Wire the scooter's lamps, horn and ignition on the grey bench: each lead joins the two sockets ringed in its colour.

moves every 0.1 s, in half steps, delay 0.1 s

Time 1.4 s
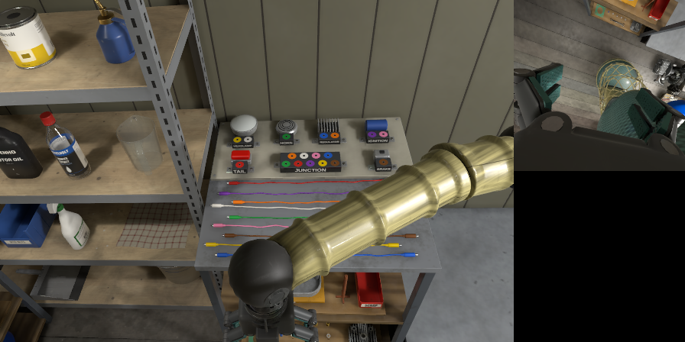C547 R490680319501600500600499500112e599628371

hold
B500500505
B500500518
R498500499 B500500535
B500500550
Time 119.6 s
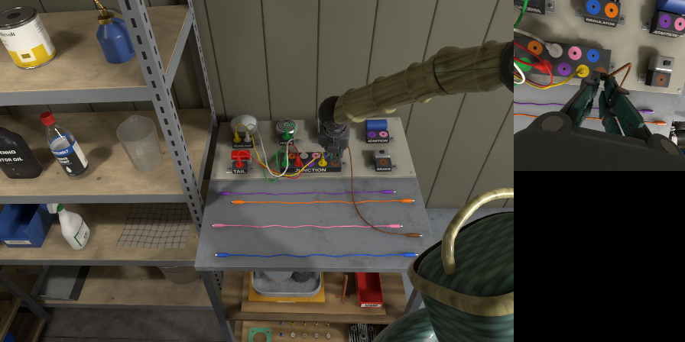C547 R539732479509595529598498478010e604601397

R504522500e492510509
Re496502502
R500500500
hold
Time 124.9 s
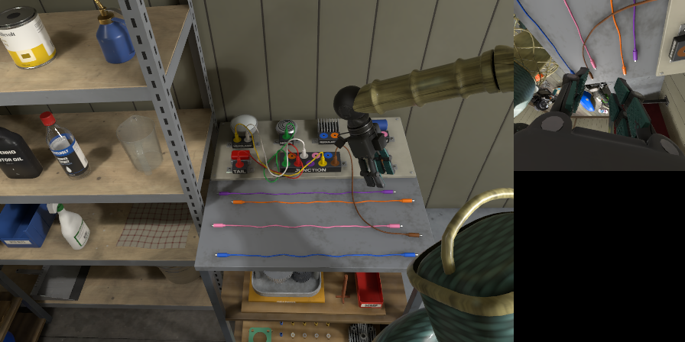C547 R565718442542586471558499582046e637612406

R526528452473458447500e396512523
R524536451477460445500e391518520
R524544451481464445500
R528556449485468447500
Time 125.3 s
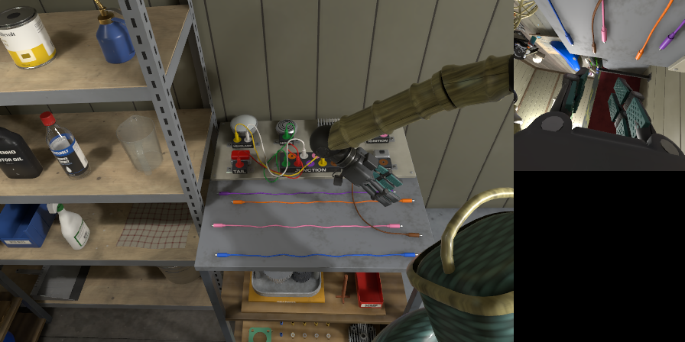C547 R571724432579557476529499596046e616615411

R530564448488474453500
R531568455494484471500e407526504
R528562468497494489500e416504486
R520546482e431494478
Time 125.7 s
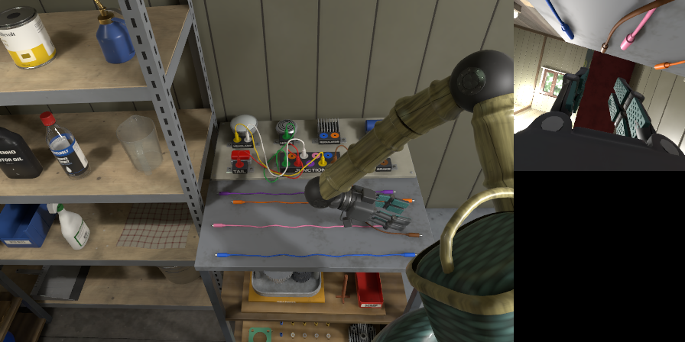C547 R578738422594531487514500599046e594621413

R511532493e462502489
R504518498e490504501
Re501502503
R500498500
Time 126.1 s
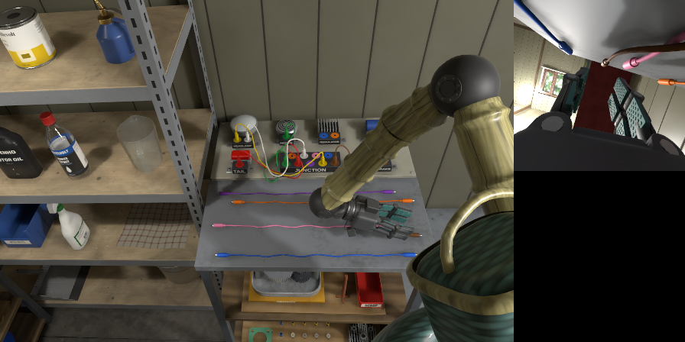C547 R580744420594531487514501599046e584621411

hold
hold
hold
R510506499502500504473
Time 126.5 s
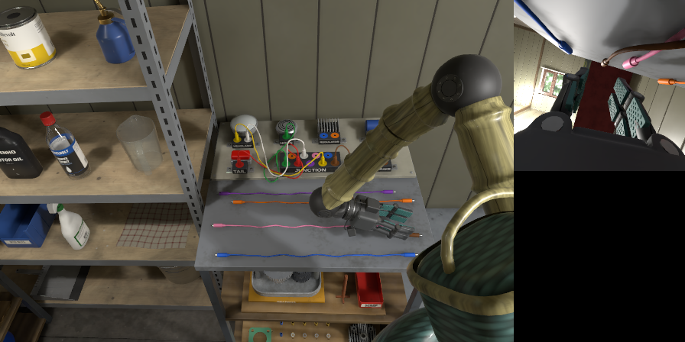C547 R580743420594531487514500599046e584621411

R518510497503500506500
R523512497502500508500
R518514497502500508500
R513516498
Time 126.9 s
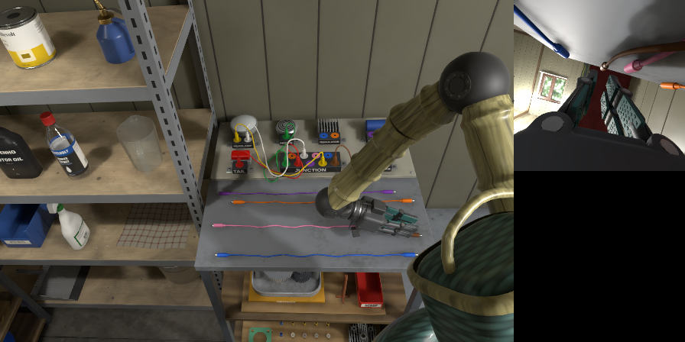C547 R584746420592536487514499599019e588620411

R507518500499500502500
R505516499
R503512499e505510507
R501508498e503508506
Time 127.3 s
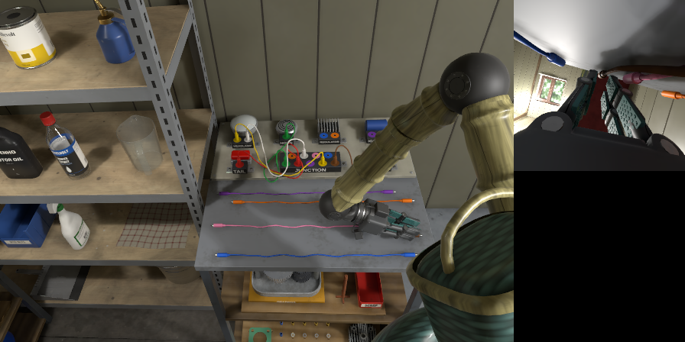C547 R585749419592537487514500599019e589622413

hold
hold
hold
R500504500500500500490
R500504500500500500490
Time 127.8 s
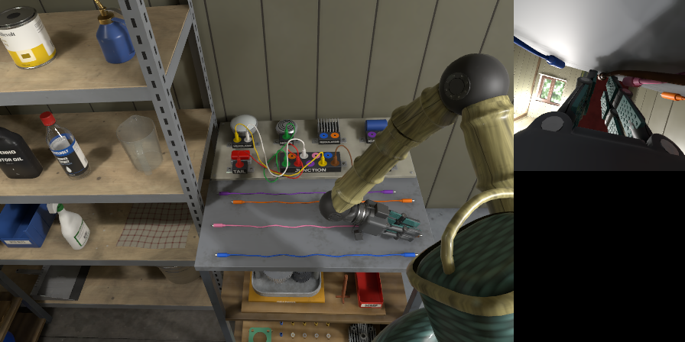C547 R585750419592537487514500599019e589623413

R502504501499500502490
R502502501501500503489
hold
R502502501500500500500
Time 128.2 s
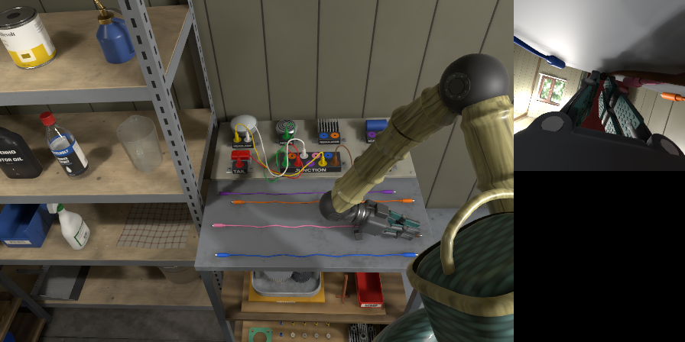C547 R585750419592537487514500599011e589623413

hold
hold
R496480502
R494454506
R491426516502504508500e546448469
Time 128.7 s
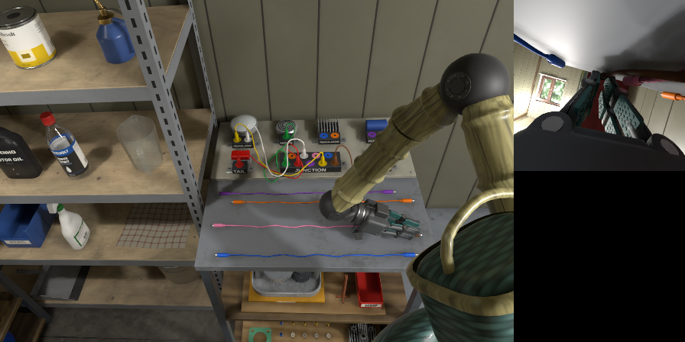C547 R585749420592537487514500599011e589622412

R490410529503508518500e579436463
R498410543508516535500e614436460
R502420552510522546500e642444460
R505436554515526553500e652464466
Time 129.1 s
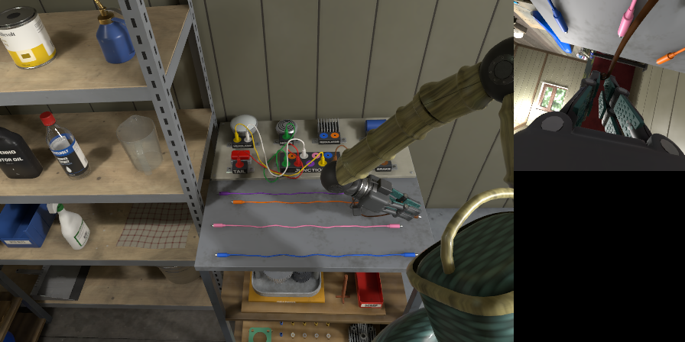C547 R583731426585551483520499598011e606609405

R505452554519530555500
R506464552520532553500
R506472552524536551500
R506480550529538549500
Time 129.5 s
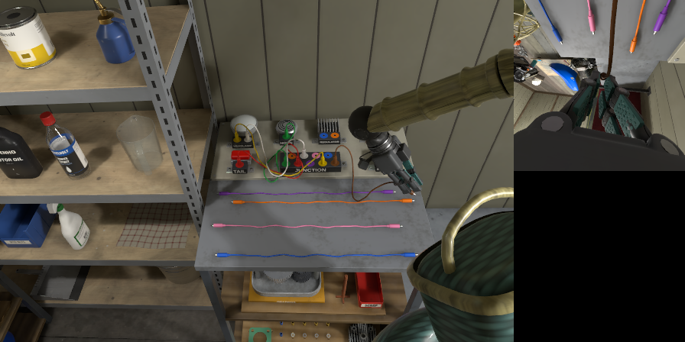C547 R584720438553582476542499591011e637603397

R505484551533540547500e615512463
R502490552533542543500e597512464
R497498552536546537500e575506463
R494504554539548532500
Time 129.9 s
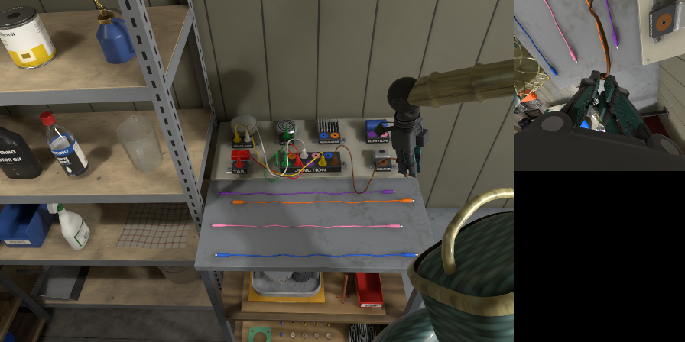C547 R586716449515598487567500574011e661605390

R491508555539550528500
R491516559540552523500
R487526562538552518500e446460482
R487538566535550511500
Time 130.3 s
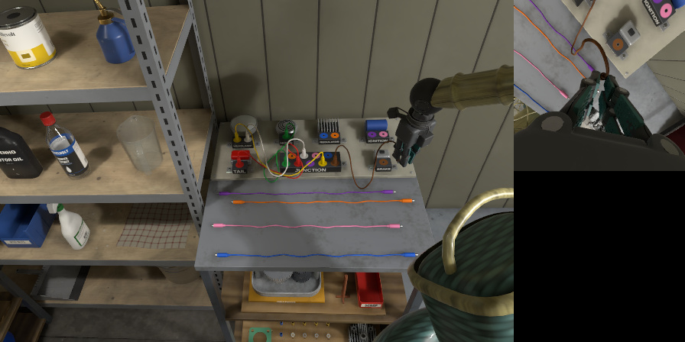C547 R584718462493599515590500543011e666602383

R488552567528544507500e378462514
R491560555519528504500e405490532
R497564537e436510542
R502554520503502499500e459514531
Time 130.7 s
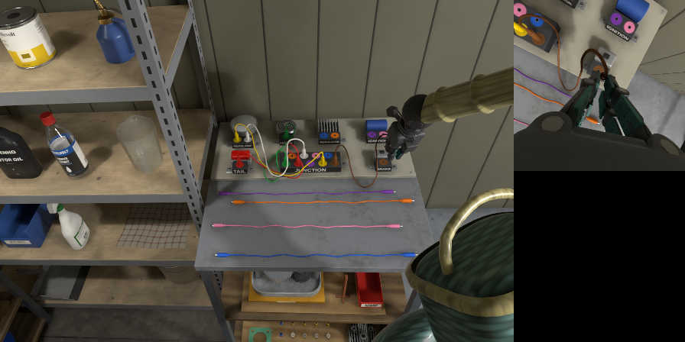C547 R582728476495593536599500514011e646596386

R500536507e472510521
R498518499e483504509
Re494500503
hold
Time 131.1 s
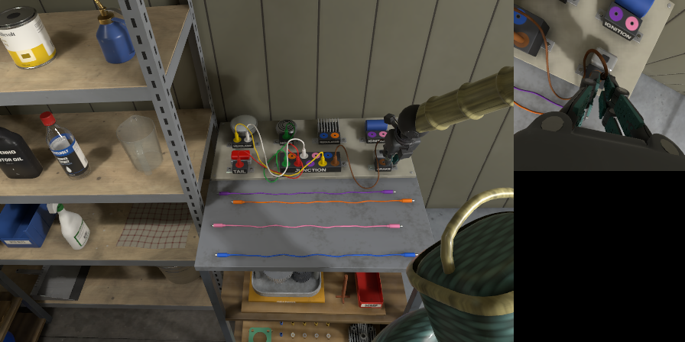C547 R582736478495593537599500513011e640598391

hold
R497500501
R494502499
R491506499
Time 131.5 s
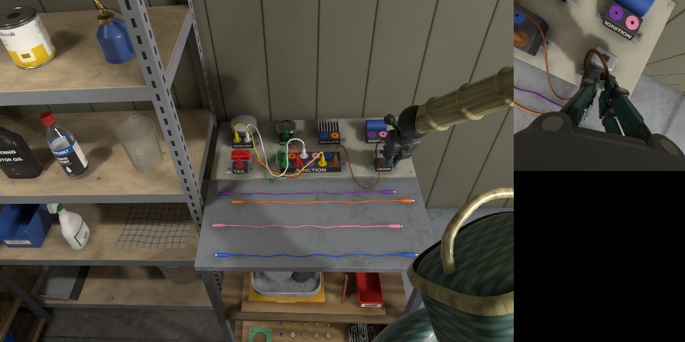C547 R582736478495593537599500513011e640598391

R491508499
R493508500
R496508500499500502500
R498510499
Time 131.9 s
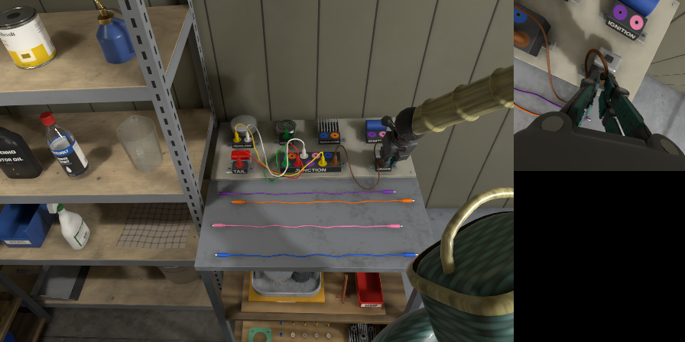C547 R580738478496593537599500513011e637598392

R500510500
R498510499
R498512499
R498516499
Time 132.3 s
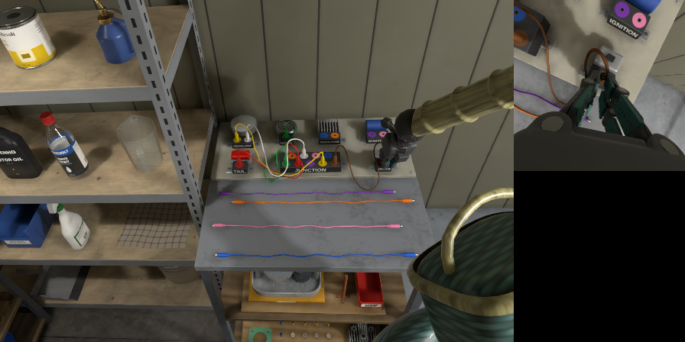C547 R580739478495593537599500513011e637599393

R500518500
R500522500
R500526500e498514515
R500528500e499516518
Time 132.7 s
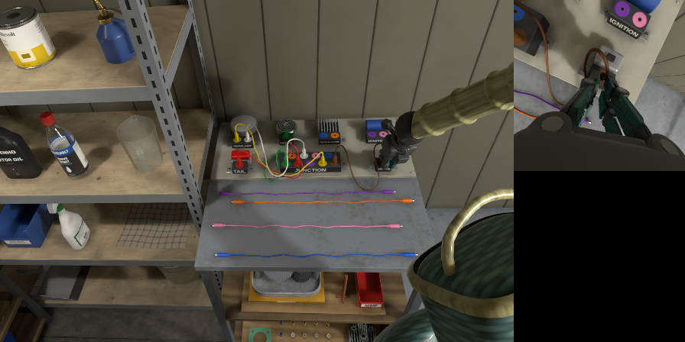C547 R580740478494592538599501513011e634598393

R499498502497500501500e509502501
Re514502499
hold
hold
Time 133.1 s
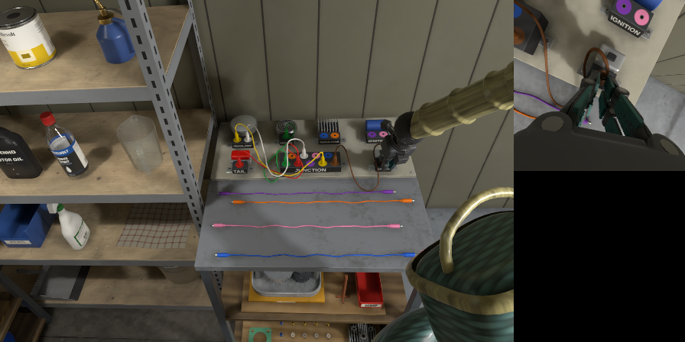C547 R580741478495593537599501513011e635599393

hold
hold
R498492499501500498500
R498490499
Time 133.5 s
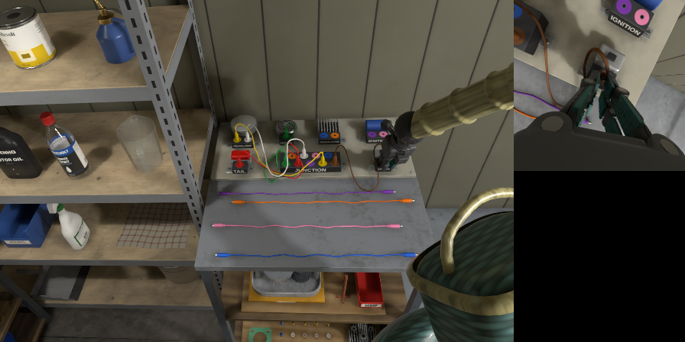C547 R580741478494593537599501513011e635599393

hold
R498490499502500501500
hold
hold
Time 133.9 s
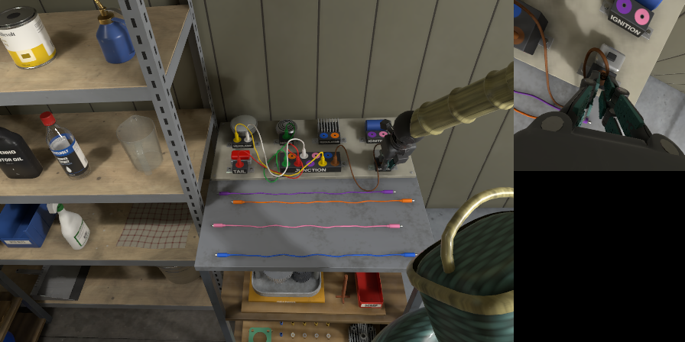C547 R580741478495593536599500513011e636600393

R499498497500500500500
hold
hold
hold
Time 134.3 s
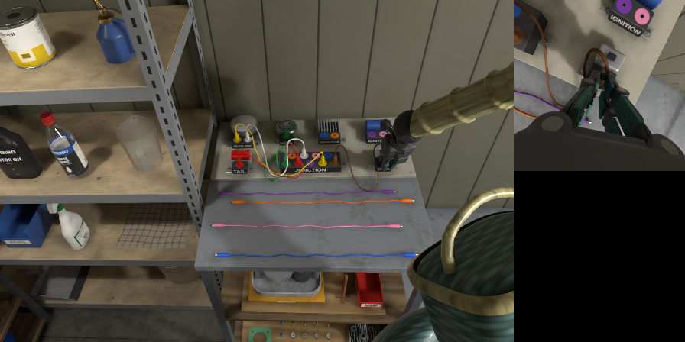C547 R580741478495593536599500513011e636600394

R498498499
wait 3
R498494499500500500510
R499488497500500500512
R498470492
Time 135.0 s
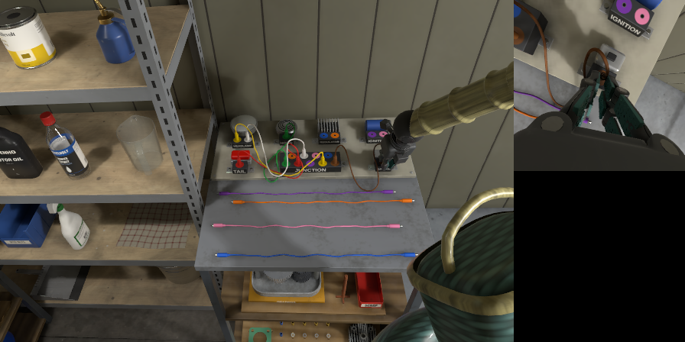C547 R580741478495593536599500513014e636600394

R492454482500500500505
R470436464500502500500e508468458
R445424447498506499506e492462451
R425434438491518499500
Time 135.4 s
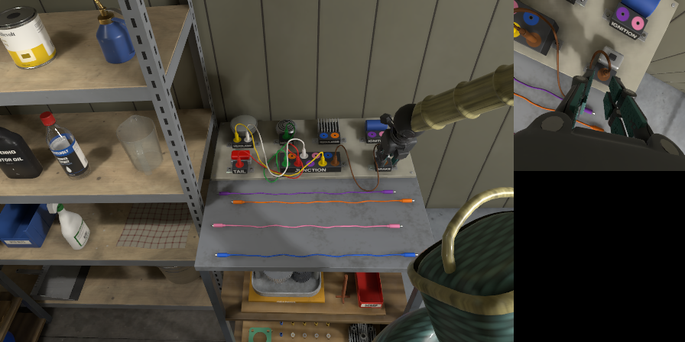C547 R577731474495593536599500512028e638595387

R410450436484532500505
R403466441477542500500e430486494
R402474442473548503506e435498508
R404482446470550508500e444506516
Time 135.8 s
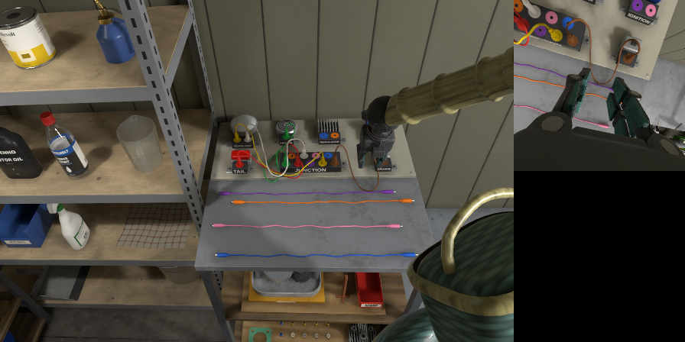C547 R559719461503596527600500490040e626589381

R406488450469550510500e452514523
R405492452467552513500e464520530
R404496453467552518500e476524533
R409498454468550523500e490526536
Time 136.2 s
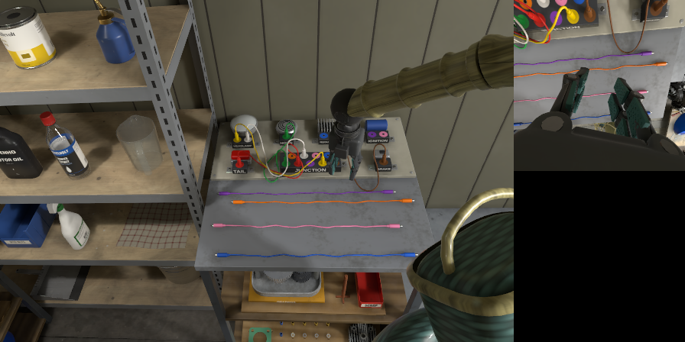C547 R538716449502600504589500454046e615590384

R411500455468548527500e504526537
R413504458470548531500e516530540
R413508458471548534500e530534540
R417510456472546539500
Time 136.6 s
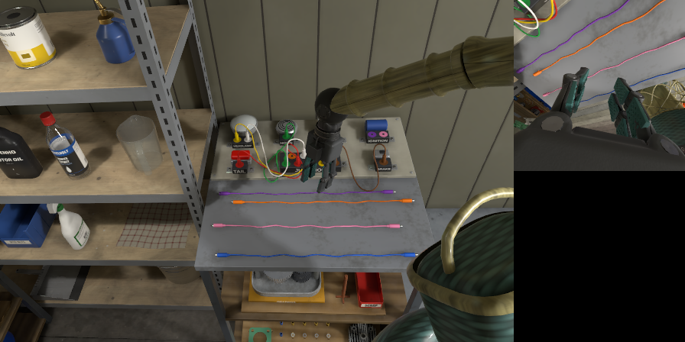C547 R519716440481597484566500425046e614596391

R417512456475544543500
R418516454479544548500
R419522453481542549500
R422526455484538551500
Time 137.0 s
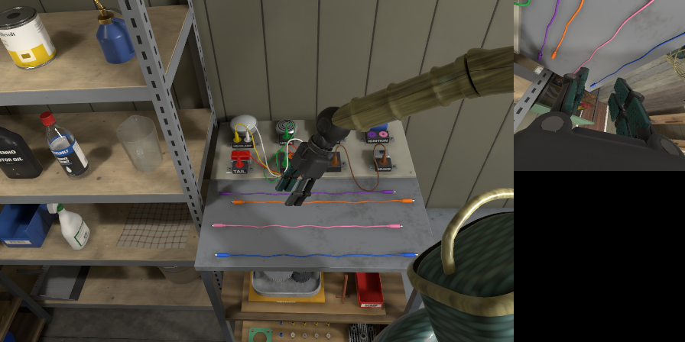C547 R500719429447583480537501407046e622604400

R426528457487536550500
R435530460493530544500
R446530466497524537500
R447530467497520533500e521652582
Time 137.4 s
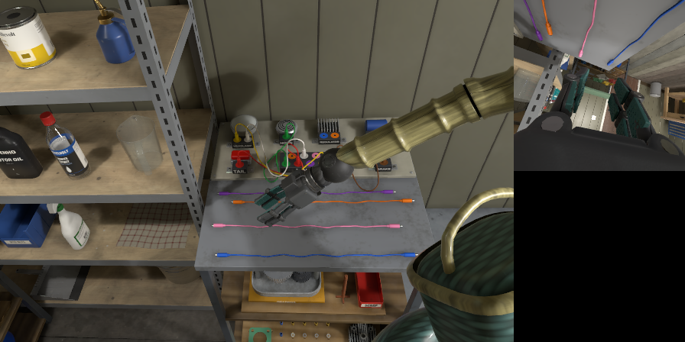C547 R484724419419558490512501401046e632626418

R444536465497520533500e494654573
R434548462499518534500e463648564
R432554462500514528500e435624548
R439554466500508516500e431590531
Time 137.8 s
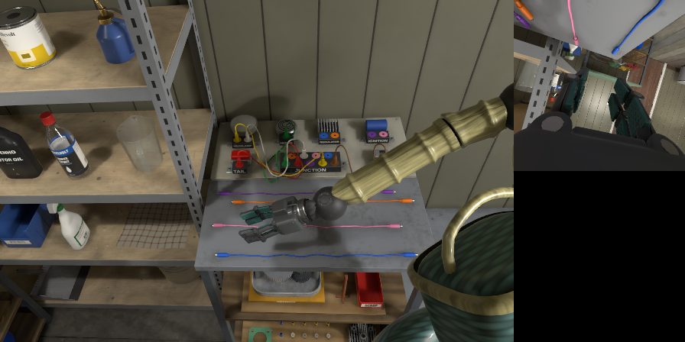C547 R471732412407538502498500400046e630656433

R453550477
R472540488
R486526496
R497512498
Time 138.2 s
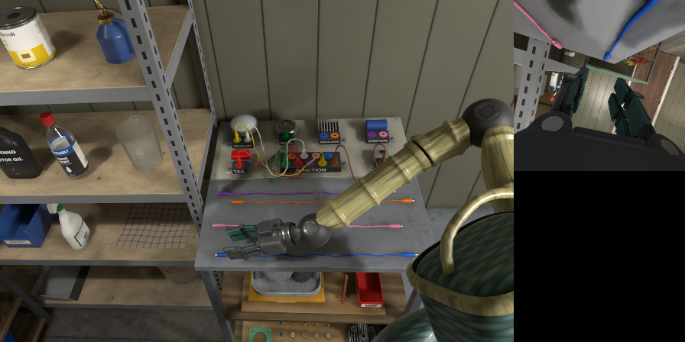C547 R461742407405531506494500400046e618670437

hold
hold
R491508499500498500476
R481514501
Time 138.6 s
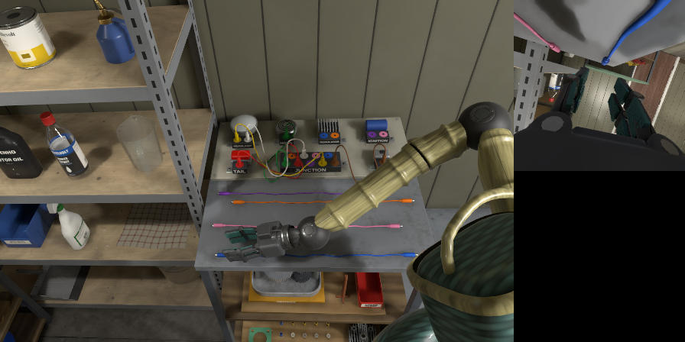C547 R461744406405531506494500400046e617672438

R481516501500498500500
R486516501500498500500
R490518501500498500500
R493520500
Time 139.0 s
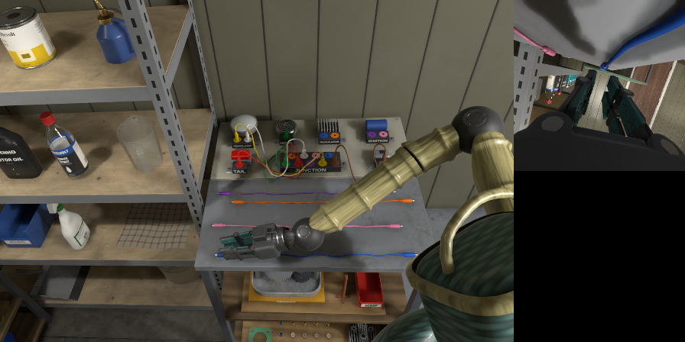C547 R457747406405531504496500400022e614676439

R496516500
R496512500
R497506501
R498504499
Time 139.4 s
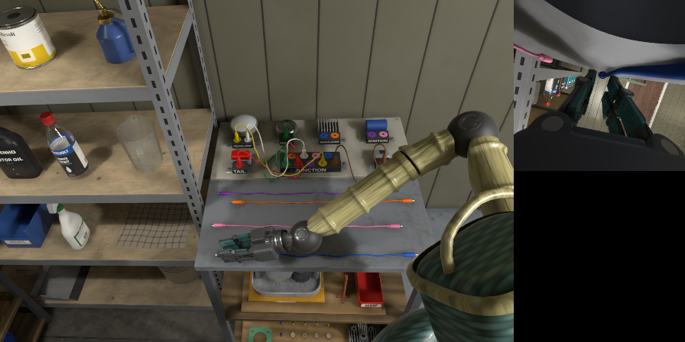C547 R456751406405531503496500400022e613680439

R498504499
R498504499500500500478
hold
hold
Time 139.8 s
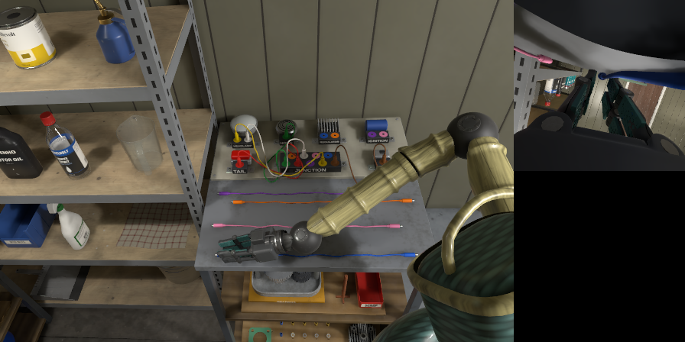C547 R456751406405530503496500400022e613680439

hold
hold
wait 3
R505480503
R514456508
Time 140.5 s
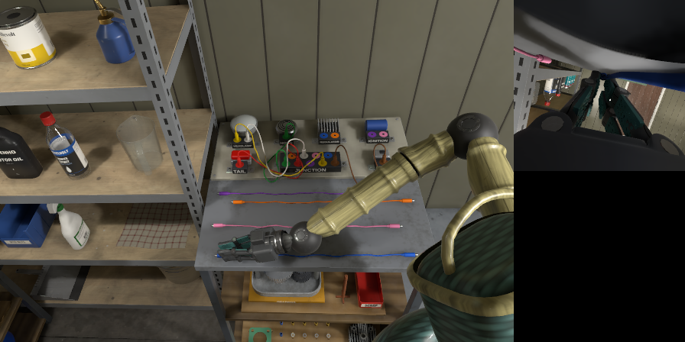C547 R456751406405530503497500400010e613681439

R527432518500498493500
R537420528499498486500
R537428531499500478500
R534446534499500474500
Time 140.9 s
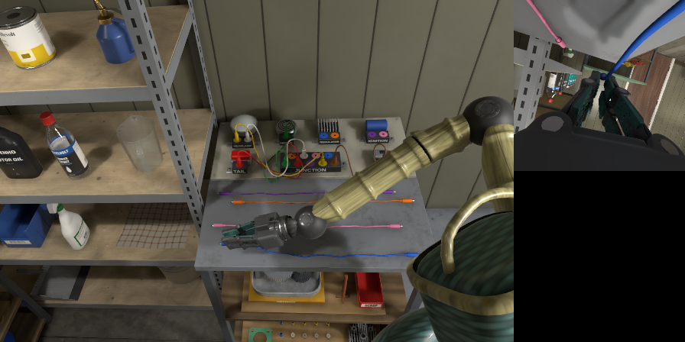C547 R461738411406535503497500400010e619663436

R531458534500500472500
R532460537499500469500
R532464540499500467500
R533468543500500465500
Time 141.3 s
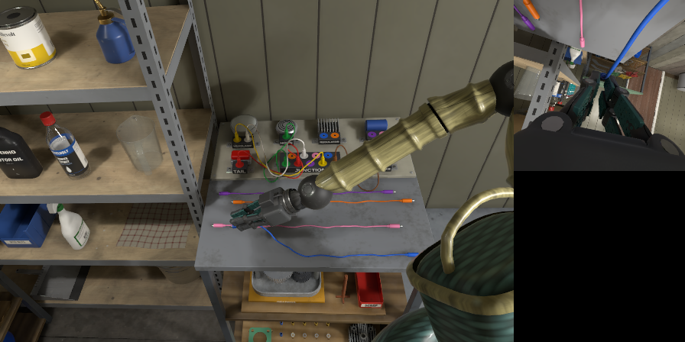C547 R468728418415553502497500400010e618631422

R534470545501502463500
R543470557500502456500e429386391
R555470572499502446500e412404388
R566476585499502439500
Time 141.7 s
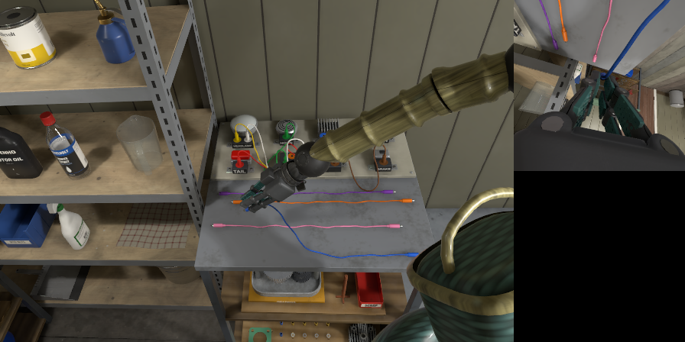C547 R477721429432574502497500400010e607604400

R568482590499500439500
R569488591499500439500
R574494595499502442500e395508469
R577502598500502444500e407528492
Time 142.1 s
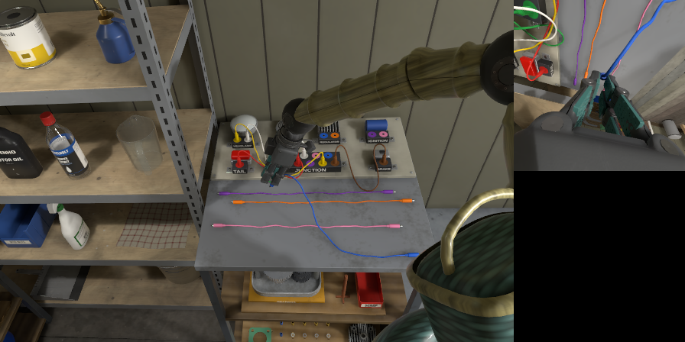C547 R492716448470595501496500400010e586594383

R579508599499502446500e414542512
R583518600500500449500e427554529
R583524600499500453500e462562554
R584536598500500461500e479568567
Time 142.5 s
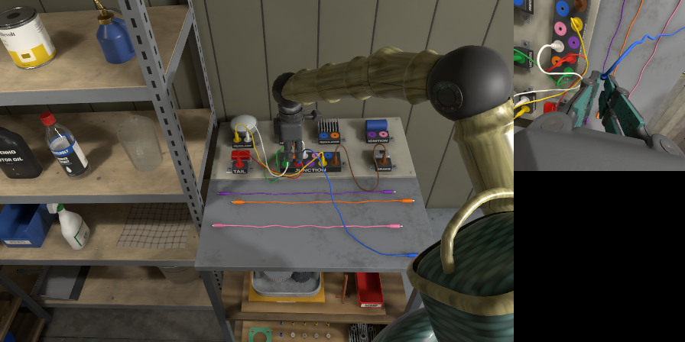C547 R509717469508600500495500400010e570602386

R582548597501500470500e481568561
R567556579502500480500e486562552
R548560556502500489500
R531554534
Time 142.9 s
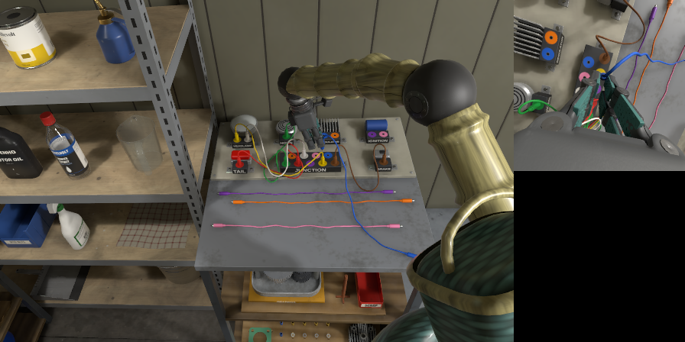C547 R525725489529596499495500400010e567616399

R516544516
R504526505
hold
R500502500
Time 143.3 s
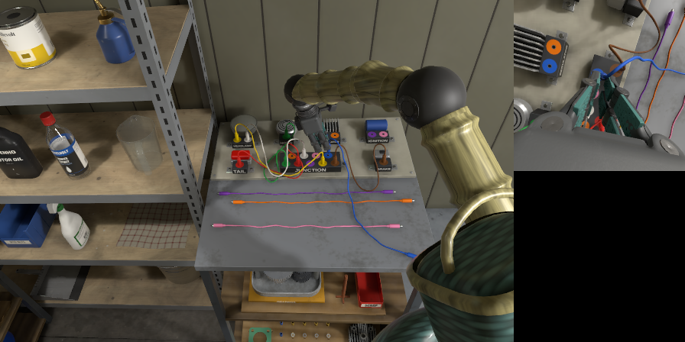C547 R530734494531595499495501400010e567621403

hold
hold
hold
R500500500
R501504503
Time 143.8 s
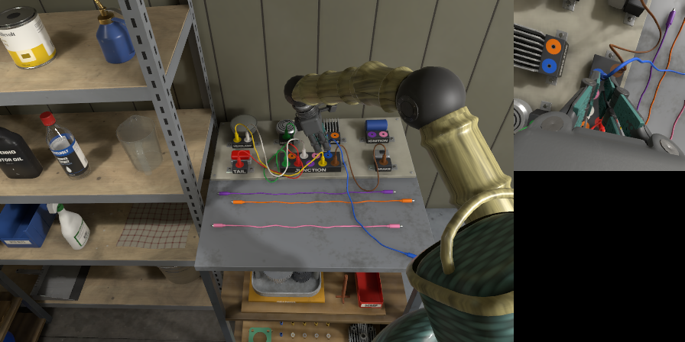C547 R530735494531595499495501400010e567621403

R500508507
R500510507
R500510504500498500500
R501510503
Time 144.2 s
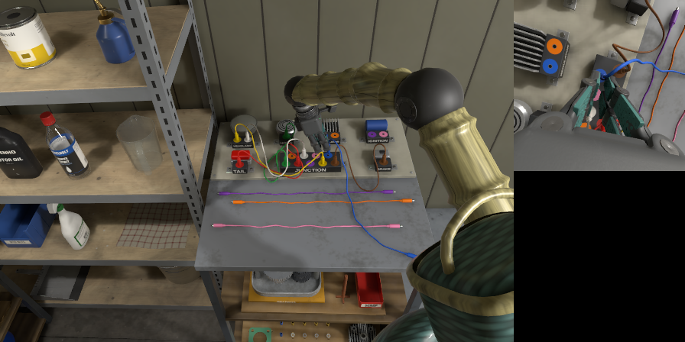C547 R530736495531595499495501400010e566623405

R500510500
R500512500
R500510500
R501512498
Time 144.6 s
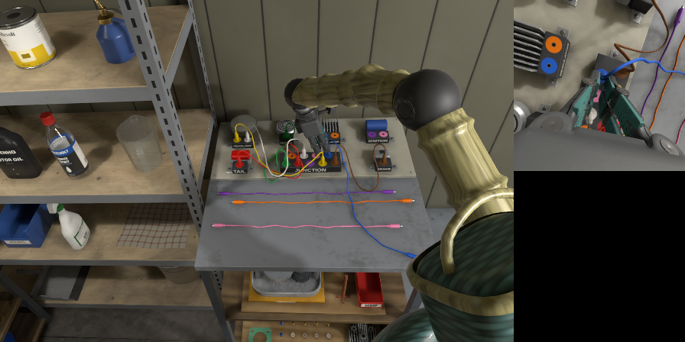C547 R530739495531595500496501400011e566624405

R501516498
R501518498
R500520500
R500524500
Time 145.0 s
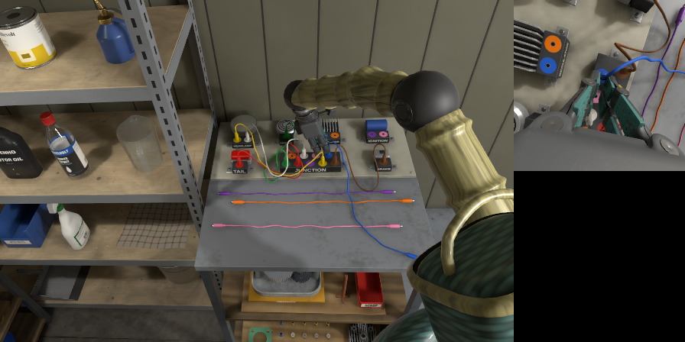C547 R530739495532595500496501400011e565625405

R501528498
R503528499e511508513
R499502502500500500500e502500501
R502502501498500503500e503498499
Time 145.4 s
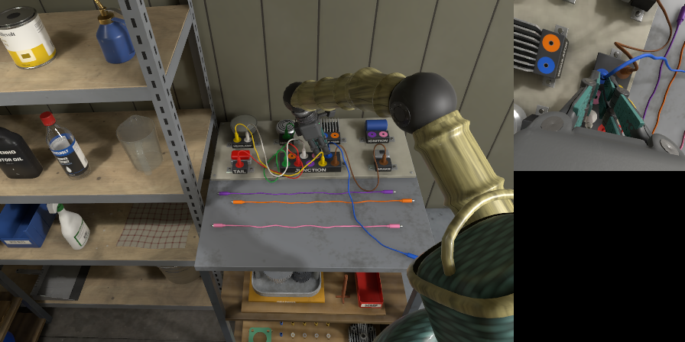C547 R530741495533595500496502400010e565626406

Re504498500
hold
hold
R500502500
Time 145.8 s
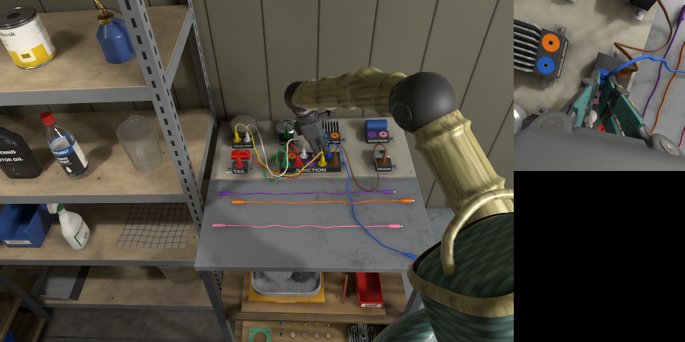C547 R530741495531595499496501400011e565625406

hold
R500500500
R500498500
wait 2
R500498500500500500510
R500494500500500500512
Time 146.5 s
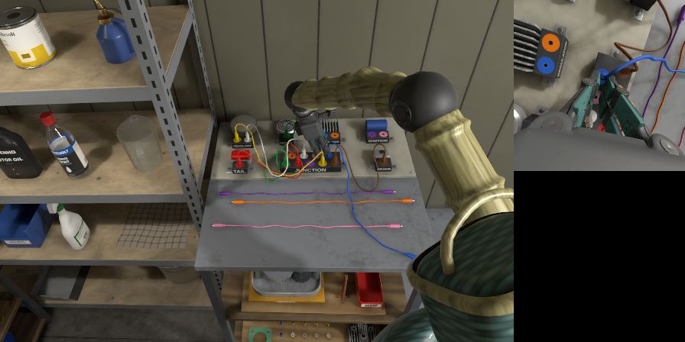C547 R530741495531595499496501400011e565625406

R498476496
R494452490500498500505
R499428469500492500500e517446466
R505418447500484504506e535422449
